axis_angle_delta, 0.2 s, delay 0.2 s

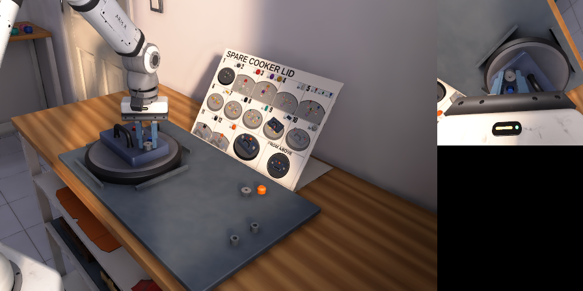R 557 11 98, 0 0 -100, -52 85 0, 24. Base. Camera -113 -517 557, 79 38 -48, 45 -89 3

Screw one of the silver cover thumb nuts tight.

position: 0.0 0.0 0.0; rotation: 0.03 0.02 -1.00 17.2; gripper: 3.9
base: 0.0 0.0 0.0
